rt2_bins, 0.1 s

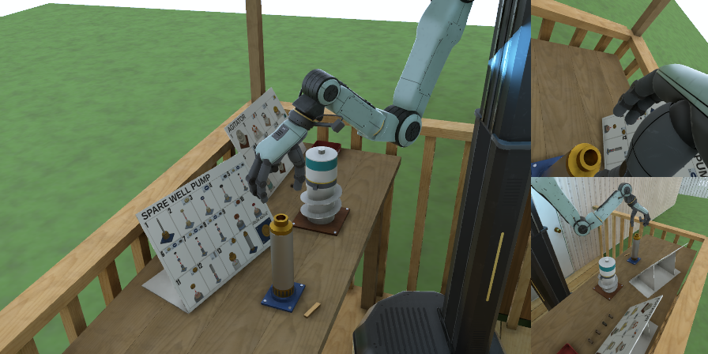R 539 378 345, 0 1 -100, 88 48 1, 76, tips 19 9 148, 31 103 150, 8 104 150, -13 48 80. Base. Camera 474 1443 994, 8 -86 -50, -100 -7 -4

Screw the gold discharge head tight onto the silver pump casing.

0 127 129 131 128 128 128 88 128 128 128 128 128 128 128 128 128 128 128 128 128 128 128
